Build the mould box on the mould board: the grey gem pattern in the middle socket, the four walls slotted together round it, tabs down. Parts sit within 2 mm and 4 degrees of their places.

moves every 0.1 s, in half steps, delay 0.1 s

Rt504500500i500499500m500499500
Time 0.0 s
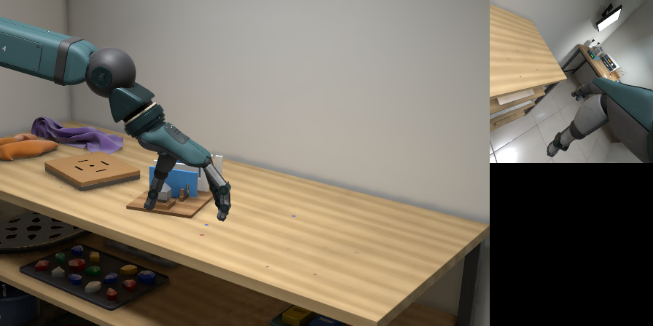C518 R478606533500600500598500481096t515488623i521606624m504606625e362545551

Rt519510500m500484500
Rt519520502i501485504m500480501
Rt514521501i502480504m499485502
Rt507520499i502480503m499486501
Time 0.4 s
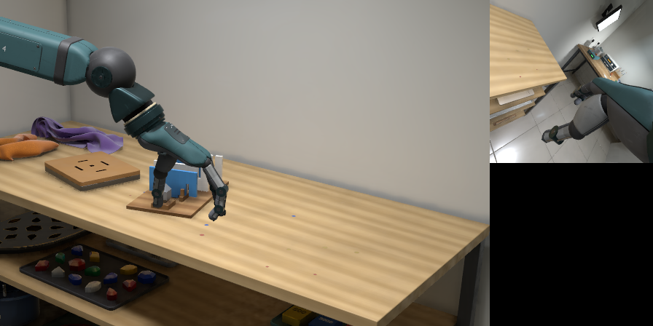C518 R478606533500600500598500481077t533501625i522597627m504590626e362545551

Rt505513498i501479501m499486500
Rt505507498i499480499m500485499
Rt506502499i498480498m501486499
Rt507501499i498480496m501486499
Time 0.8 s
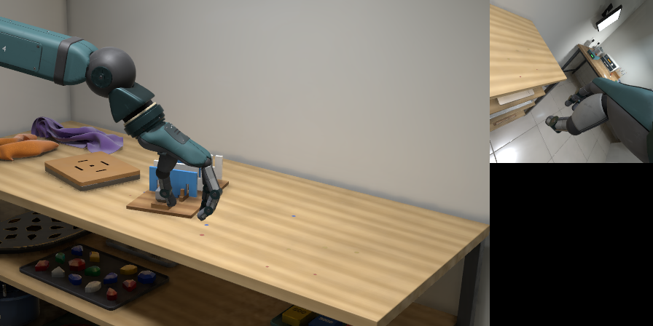C518 R478606533500600500598500481039t540517623i523570628m503573626e362545551

Rt509500498i499483495m501486498
Rt510501497i499489496m500486497
Rt510501497m500488497
Rt510501496m500493497
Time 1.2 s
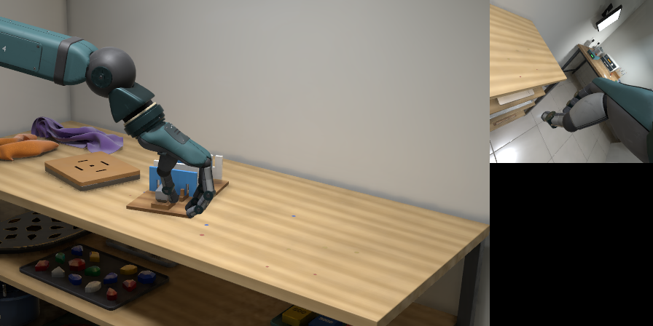C518 R478606533500600500598500481021t549518621i521551623m504557624e362545551

Rt509501496
R500496500t509501496
R500486500t509501496e500486500
R500470500t509501496e500470500
